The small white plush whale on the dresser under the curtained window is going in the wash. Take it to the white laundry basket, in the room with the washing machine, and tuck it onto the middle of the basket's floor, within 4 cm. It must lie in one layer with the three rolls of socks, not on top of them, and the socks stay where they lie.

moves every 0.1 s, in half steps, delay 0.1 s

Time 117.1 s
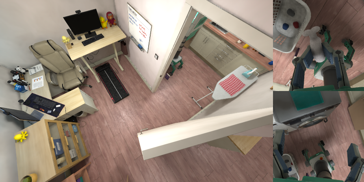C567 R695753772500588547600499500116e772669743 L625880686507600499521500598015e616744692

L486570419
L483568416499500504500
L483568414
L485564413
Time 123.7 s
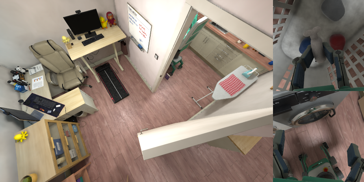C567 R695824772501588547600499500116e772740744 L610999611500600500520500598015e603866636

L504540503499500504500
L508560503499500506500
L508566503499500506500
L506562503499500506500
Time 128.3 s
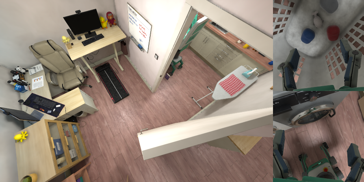C567 R695824772501588547600499500116e772740744 L618979611500600499519501598087e596847640

L518442499
L512466500
hold
hold
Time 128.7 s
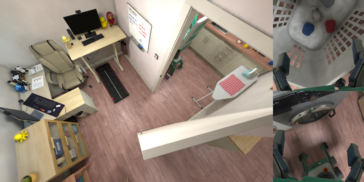C567 R695824772501588547600499500116e772740744 L621969610500600499519501598116e594841641

hold
hold
hold
L500498500
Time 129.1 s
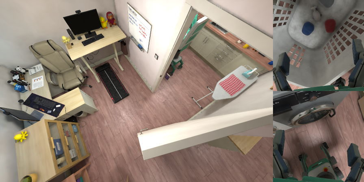C567 R695824772501588547600499500116e772740744 L621969610500600499519500598116e594841641

hold
hold
hold
hold
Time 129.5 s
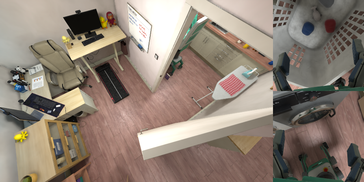C567 R695824772501588547600499500116e772740744 L621969610500600499519500598116e594841641

hold
hold
hold
hold
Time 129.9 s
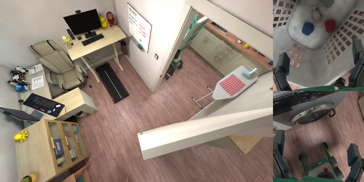C567 R695824772501588547600499500116e772740744 L621969610500600499519500598116e594841641

done
